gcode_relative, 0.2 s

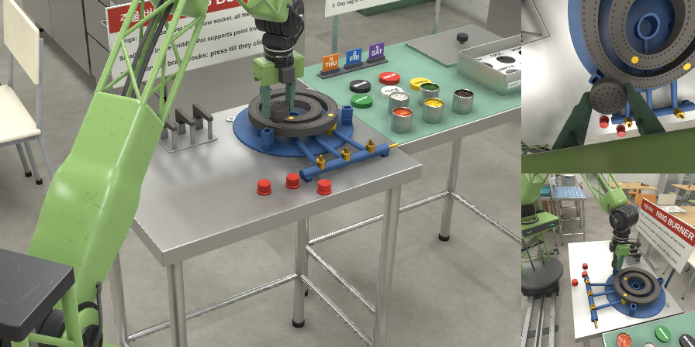R 968 -40 901, -1 0 -100, 78 -62 -1, 52. Base. Camera -737 -646 1842, 80 30 -52, 36 -93 0

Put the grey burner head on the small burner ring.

G91 G1 X55.9 Y1.1 Z-2.5 A0.0 B0.0 C0.0 S43.3
